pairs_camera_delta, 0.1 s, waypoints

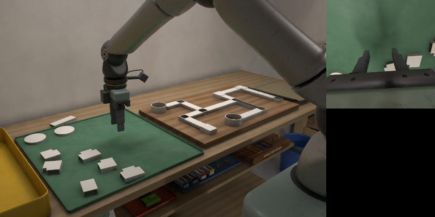R -143 48 947, -2 93 36, 46 33 -82, 49. Camera 477, 1 -93 -37

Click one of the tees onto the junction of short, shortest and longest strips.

position x=-49 y=+40 z=-44 rotation rx=+0.5 ry=-9.3 rz=-4.1
